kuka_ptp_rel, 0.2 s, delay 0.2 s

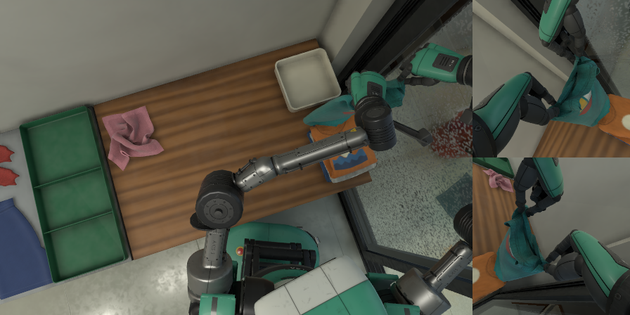R joints 127 36 -89 50 125 -82 -46, 633 -203 426, 15 7 -99, 41 90 12, 0, tips 15 37 125, 17 52 126, 6 45 62, -10 43 56, -22 41 51. L joints 135 4 -90 67 83 -81 49, 575 -90 428, 16 7 -98, -96 23 -14, 0, tips 15 -35 124, 17 -49 125, 7 -45 63, -11 -43 56, -22 -42 51. Torso joints 204. Base. Camera 280 180 1164, 16 1 -99, 9 -100 0

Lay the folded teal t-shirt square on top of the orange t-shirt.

R: PTP_REL {A1 0.35, A2 3.01, A3 0.34, A4 4.26, A5 -0.27, A6 -1.02, A7 1.57}
L: PTP_REL {A1 0.07, A2 -0.13, A3 0.95, A4 1.71, A5 0.74, A6 -1.24, A7 2.11}
